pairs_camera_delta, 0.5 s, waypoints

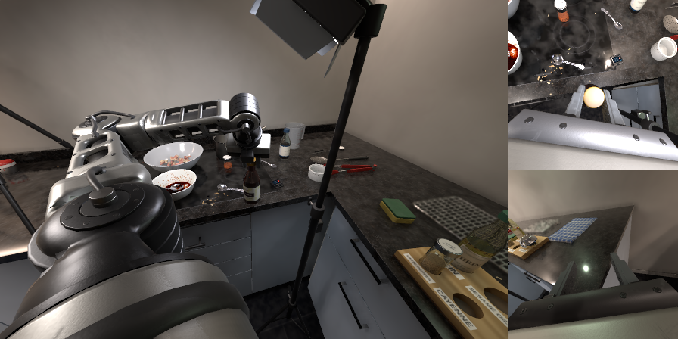R 473 526 -195, 75 -4 66, 61 42 -67, 62. L -9 -19 532, 5 46 89, 99 6 -9, 31. Base. Head 55 32. Camera 474, 0 -85 -53

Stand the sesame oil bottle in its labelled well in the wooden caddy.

R: position x=+0 y=+0 z=+0 | L: position x=+85 y=+49 z=-82 rotation rx=-0.2 ry=+10.7 rz=+6.9 grip=-4 | base forward=+0 left=+0 turn_left=+0.0
